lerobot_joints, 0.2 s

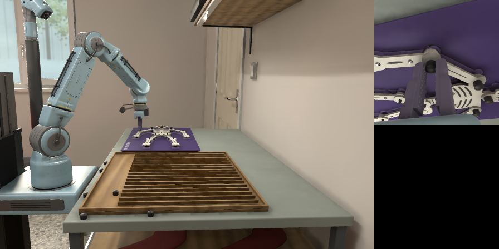R joints -43 21 4 110 -17 57 33, 371 328 903, 0 0 -100, 0 100 0, 13. Torso joints 404. Base. Camera 495 -1087 1173, 8 98 -18, 100 -7 2
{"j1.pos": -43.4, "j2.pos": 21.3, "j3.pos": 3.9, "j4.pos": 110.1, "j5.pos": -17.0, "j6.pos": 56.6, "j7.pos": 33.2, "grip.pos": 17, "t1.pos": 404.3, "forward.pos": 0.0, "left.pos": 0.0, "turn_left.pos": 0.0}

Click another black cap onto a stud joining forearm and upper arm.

{"j1.pos": -43.5, "j2.pos": 22.2, "j3.pos": 3.8, "j4.pos": 110.7, "j5.pos": -16.6, "j6.pos": 54.9, "j7.pos": 33.9, "grip.pos": 0, "t1.pos": 404.3, "forward.pos": 0.0, "left.pos": 0.0, "turn_left.pos": 0.0}
